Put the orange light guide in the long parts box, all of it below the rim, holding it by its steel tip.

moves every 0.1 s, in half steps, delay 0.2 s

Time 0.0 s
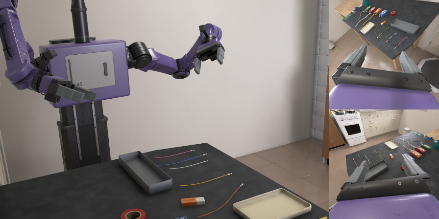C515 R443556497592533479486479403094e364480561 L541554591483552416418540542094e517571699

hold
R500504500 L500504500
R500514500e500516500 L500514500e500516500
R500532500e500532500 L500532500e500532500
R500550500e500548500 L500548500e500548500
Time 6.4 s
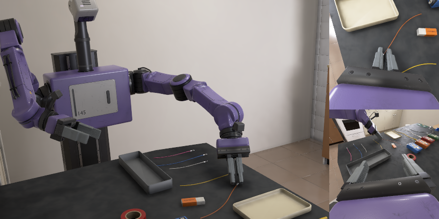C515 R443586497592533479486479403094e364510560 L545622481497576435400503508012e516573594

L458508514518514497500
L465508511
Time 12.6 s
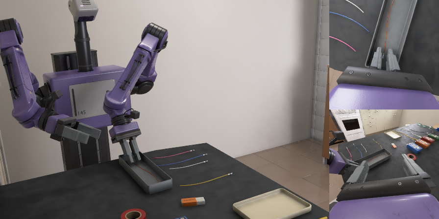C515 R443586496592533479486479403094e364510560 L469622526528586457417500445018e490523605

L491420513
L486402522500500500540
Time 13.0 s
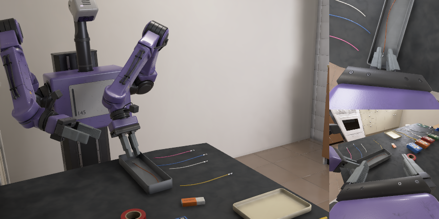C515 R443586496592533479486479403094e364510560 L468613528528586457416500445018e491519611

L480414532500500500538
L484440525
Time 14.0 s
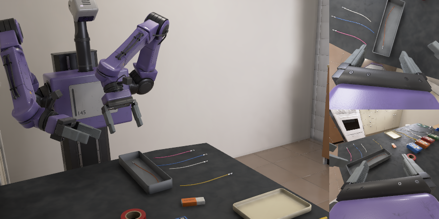C515 R443586496592533479486479403094e364510560 L464594534528586457416500445094e492513621

hold
hold
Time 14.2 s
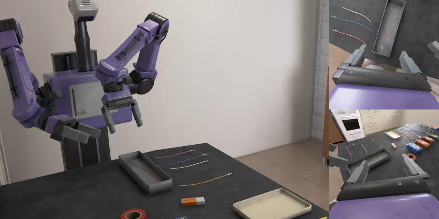C515 R443586497592533479486479403094e364510560 L464594534528586457416500445094e492513621

hold
hold
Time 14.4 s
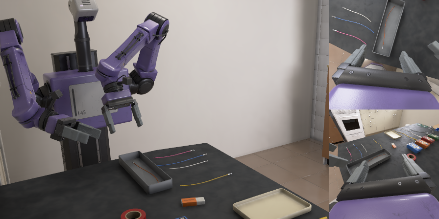C515 R443586496592533479486479403094e364510560 L464594534528586457416500445094e492513621

done
